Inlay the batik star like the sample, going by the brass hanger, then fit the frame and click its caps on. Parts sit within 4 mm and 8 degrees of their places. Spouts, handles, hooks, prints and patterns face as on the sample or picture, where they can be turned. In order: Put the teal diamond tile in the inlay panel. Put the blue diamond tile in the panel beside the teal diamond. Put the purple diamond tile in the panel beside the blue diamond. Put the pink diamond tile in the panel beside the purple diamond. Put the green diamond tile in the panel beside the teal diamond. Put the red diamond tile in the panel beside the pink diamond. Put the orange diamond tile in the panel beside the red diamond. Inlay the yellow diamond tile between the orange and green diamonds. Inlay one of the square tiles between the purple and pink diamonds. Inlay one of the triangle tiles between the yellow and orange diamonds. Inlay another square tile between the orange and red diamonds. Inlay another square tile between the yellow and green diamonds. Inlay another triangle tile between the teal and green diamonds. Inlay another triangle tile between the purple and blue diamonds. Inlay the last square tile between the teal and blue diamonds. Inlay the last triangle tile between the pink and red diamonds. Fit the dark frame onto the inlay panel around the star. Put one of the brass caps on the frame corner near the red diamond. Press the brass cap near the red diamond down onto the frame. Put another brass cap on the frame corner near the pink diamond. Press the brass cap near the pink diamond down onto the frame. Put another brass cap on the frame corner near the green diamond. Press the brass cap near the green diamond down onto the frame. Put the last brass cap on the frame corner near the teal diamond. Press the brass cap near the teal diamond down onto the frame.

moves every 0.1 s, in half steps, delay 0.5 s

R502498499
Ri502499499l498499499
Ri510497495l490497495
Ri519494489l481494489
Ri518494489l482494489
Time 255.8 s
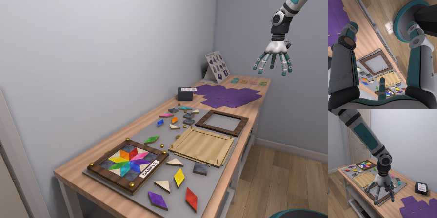C523 R647557509500600500454500411158t500410647i585472647m553573647r447573647l415472647e675422443

Ri516495489l484495489
Ri513496490l487496490
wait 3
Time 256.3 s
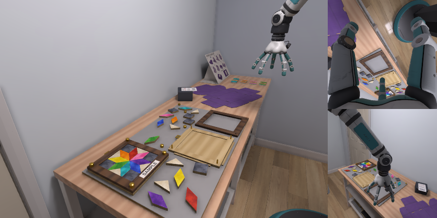C523 R647557509500600500454500411158t500410647i597468641m553573647r447573647l403468641e675422443

B503499500
B511497500
B523494500
B533491500
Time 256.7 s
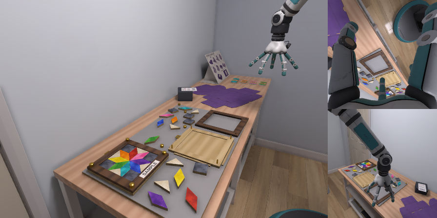C523 R647557509500600500454500411158t500410647i612464630m553573647r447573647l388464630e675422443

B540489500
B544488500
B545487501
B543488501
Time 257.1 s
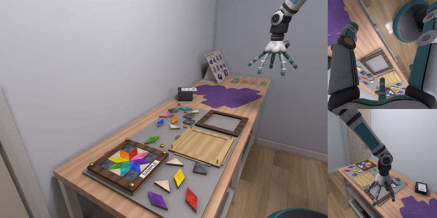C523 R645556510500600500454500411158t500410647i613463629m553573647r447573647l387463629e673422444

B538489500
B531491500
B521494500
B510498500
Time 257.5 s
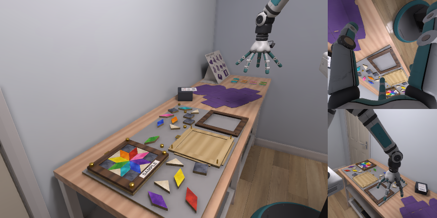C523 R630557524500600500454500411158t500410647i613463629m553573647r447573647l387463629e661422456

hold
hold
hold
hold
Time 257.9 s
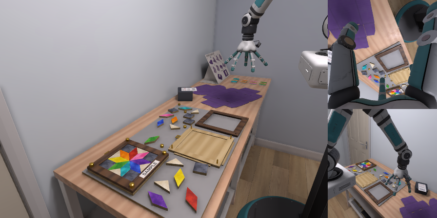C523 R618557535500600500454500411158t500410647i613463629m553573647r447573647l387463629e648421468

hold
hold
hold
hold
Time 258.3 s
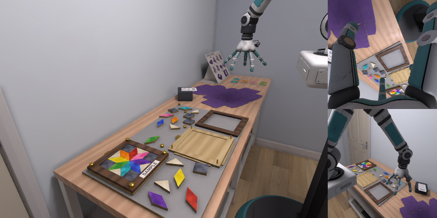C523 R618556535500600500454500411158t500410647i613463629m553573647r447573647l387463629e646421469

R502500499
R502506499e500508500
R502518499e500520500
R502530499e502532499
R502540499e500540500
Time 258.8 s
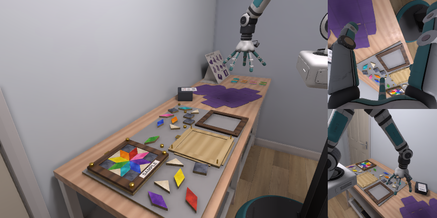C523 R617557536500600500454500411158t500410647i613463629m553573647r447573647l387463629e646422470

R502548499e498544504
R501550497e497544507
R502542499e499542503
R502538499e500540500
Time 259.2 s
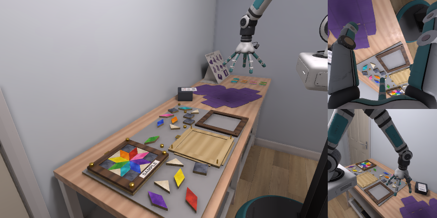C523 R617560536500600500454500411158t500410647i613463629m553573647r447573647l387463629e646424470

R502534499e501538497
R502536499e501538497
R502538499e500540500
R502540499e500540500
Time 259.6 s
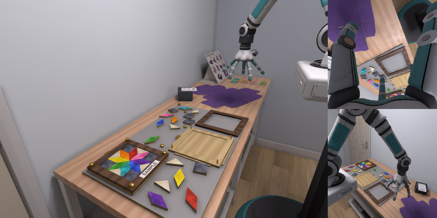C523 R617571535500600500454500411158t500410647i613463629m553573647r447573647l387463629e645433471

R502538499e500540500
R502538499e500540500
R502538499e500540500
R501538497e500540500
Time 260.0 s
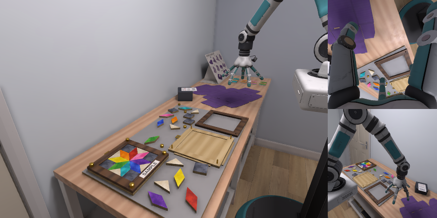C523 R617579536500600500454500411158t500410647i613463629m553573647r447573647l387463629e645442471

R501538497e500540500
R500536500e501540497
R502532499e501540495
R502522499e504534491
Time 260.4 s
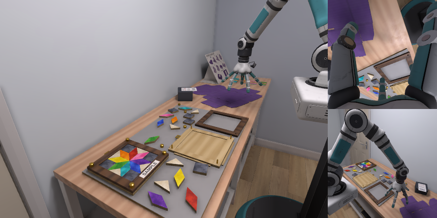C523 R617588536500600500454500411158t500410647i613463629m553573647r447573647l387463629e645451471

R502512499e501518495
hold
R502500499
hold
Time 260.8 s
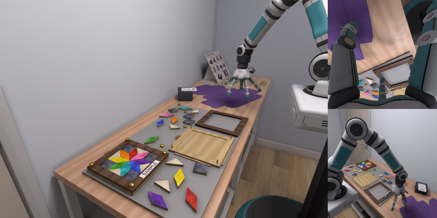C523 R617597536500600500454500411158t500410647i613463629m553573647r447573647l387463629e645460471

hold
R490500499500512500500t500504500m498497500r502497500
R477502500500526500500t500507500m496494500r504494500
R456506501500548500500t500510500m494492500r506492500
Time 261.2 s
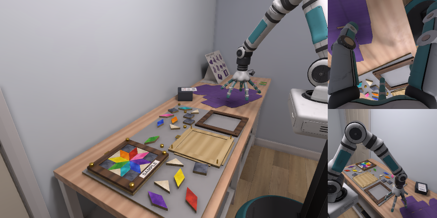C523 R617599536500600500454500411158t500410647i613463629m553573647r447573647l387463629e646464469

R436508502500568500500t500510500m494492500r506492500
R424508502500578500500t500509500m494492500r506492500
R422508503501582502500t500507500m494491500r506491500
R422510503501584502500t500505500m494491500r506491500
R419512502500586500500t500505500m494491500r506491500
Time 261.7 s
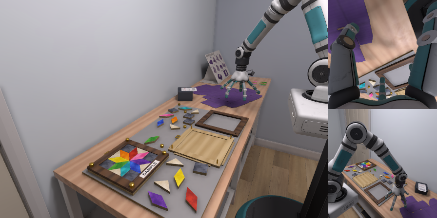C523 R615600536500600500446500416157t500414647i613463629m551570647r449570647l387463629e644465470

R419512502500588500500t500506500m493491500r507491500
R419512502501588502500t500507500m493491500r507491500
R419512502501588502500t500508500m493491500r507491500
R418514503501588502500t500508500m493491500r507491500
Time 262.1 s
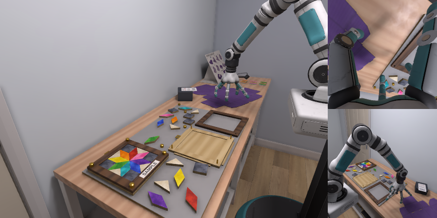C523 R599602536500600500409500458132t500425647i613463629m543560647r457560647l387463629e637468473

R418514503501588502500t500508500m493491500r507491500
R418512503501590502500t500508500m493491500r507491500
R416512504501590502500t500508500m497496500r503496500
R415512503501590502500t500509500m497496500r503496500
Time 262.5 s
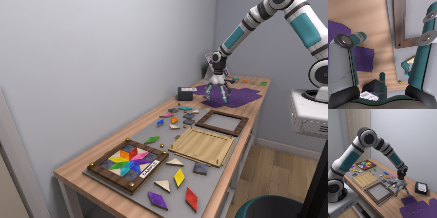C523 R581605537501600500403501523110t500432647i613463629m536549647r464549647l387463629e627474477

R415510503501592502500t500510500
R419508502501590502500t500502499m498497499r502497499
R425508504501582502500t500511497i497501503m494491497r507491497l503501503
R438506502501568502500t500503500i499500500m500499500r500500499l501500500
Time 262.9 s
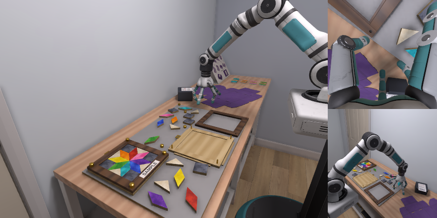C523 R562608538501600500439500579087t500442647i613463629m528539647r472539647l387463629e617483479

R459504502499548503500t500503500m499499500r501499500
R478502499499526503500t500500501i501500499m503504501r497504501l499500499
R493500500501510502500
hold
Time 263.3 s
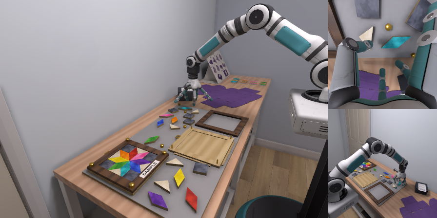C523 R543610539501600500504500600074t500452647i613463629m525535647r475535647l387463629e607493481

R502498499500500500500
hold
hold
hold
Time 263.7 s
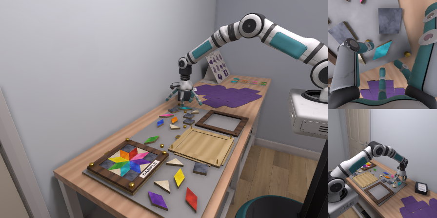C523 R532612539500600500541500591068t500456646i612464630m524533646r476533646l388464630e602500482

R503498501
R504496500
hold
hold
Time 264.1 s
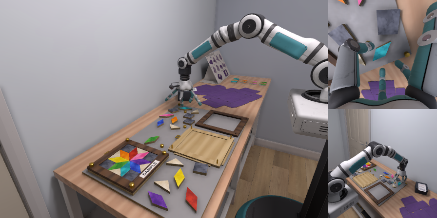C523 R532612539500600500542500591070t500457646i613464629m525535646r475535646l387464629e601501482

hold
R503516501t500502500m499498500r501498500
R504532500t500506500m497495500r503495500
R503538498t500509500m495493500r505493500
R502534499t500511500m493491500r506491500
R502524499t500511500m493491500r507491500
